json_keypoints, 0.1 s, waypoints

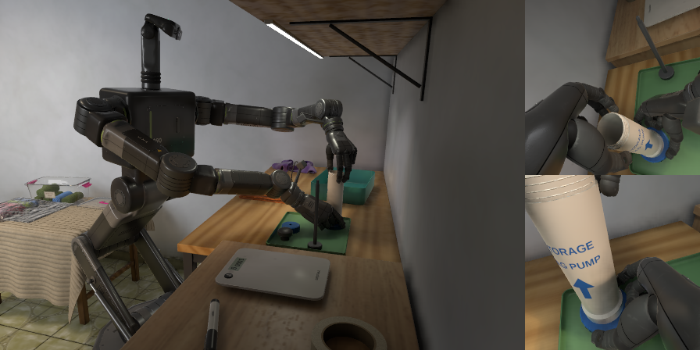R 621 198 20, 15 68 -72, 98 -22 0, 44, tips 16 7 125, 16 87 126, 6 45 63, -10 43 56, -22 42 51. L 623 208 171, 0 1 -100, -78 63 1, 55, tips 15 -12 125, 24 -82 126, 6 -81 125, -9 -40 61, -22 -40 55. Base. Camera 1055 -819 437, -55 80 -24, 82 57 1
{"right": {"points": [603.1, 116.4, 105.7, 589.8, 205.2, 19.8, 652.4, 191.3, 19.7], "thumb": [15.8, 6.8, 124.6], "index": [16.1, 87.1, 125.7], "middle": [6.0, 44.9, 62.9], "ring": [-10.0, 43.3, 55.6], "little": [-22.1, 42.0, 50.6]}, "left": {"points": [622.8, 207.0, 290.6, 593.6, 231.8, 170.8, 651.7, 184.5, 170.3], "thumb": [15.5, -11.5, 124.5], "index": [24.3, -81.5, 125.5], "middle": [6.0, -81.5, 125.4], "ring": [-9.3, -39.7, 61.1], "little": [-21.8, -39.8, 55.1]}, "base": [0.0, 0.0, 0.000]}

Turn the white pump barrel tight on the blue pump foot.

{"right": {"points": [603.5, 117.2, 106.1, 597.2, 203.4, 19.3, 645.2, 192.8, 19.3], "thumb": [16.9, 36.6, 120.5], "index": [17.2, 57.3, 121.6], "middle": [6.0, 45.0, 63.0], "ring": [-10.1, 43.5, 55.5], "little": [-21.7, 42.0, 50.5]}, "left": {"points": [623.3, 207.5, 290.3, 586.1, 216.4, 170.3, 660.6, 199.0, 170.3], "thumb": [15.0, -11.2, 124.5], "index": [23.3, -81.5, 125.5], "middle": [6.0, -82.4, 125.4], "ring": [-9.3, -38.8, 62.3], "little": [-21.8, -39.8, 57.1]}, "base": [0.2, 0.5, 0.000]}
